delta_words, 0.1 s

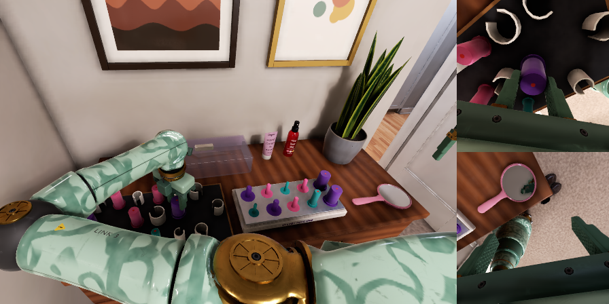R 683 388 483, 0 100 0, 99 0 -10, 110. L -120 549 417, 0 100 0, 83 0 -55, 37. Base. Camera 638, 4 64 77, 100 -6 0

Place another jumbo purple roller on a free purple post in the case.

R right 0 L right 10 up 40 away 1 tipaway 0 close 10 B500500500
